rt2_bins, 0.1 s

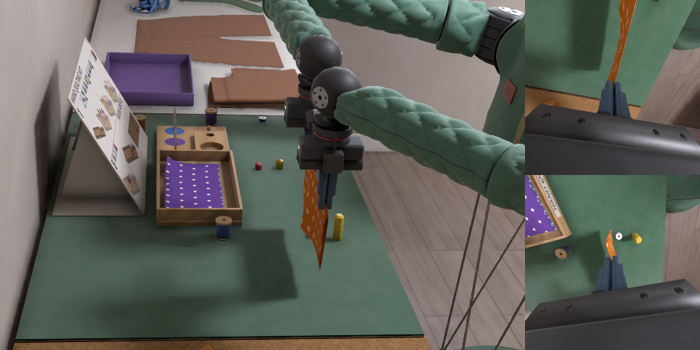R 650 95 180, 0 0 -100, -99 13 0, 2. L 674 283 179, 0 0 -100, -99 13 0, 2. Camera 1134 1622 891, -22 -88 -43, -97 22 6

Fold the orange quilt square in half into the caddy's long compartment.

0 129 119 129 128 128 128 253 129 119 129 128 128 128 253
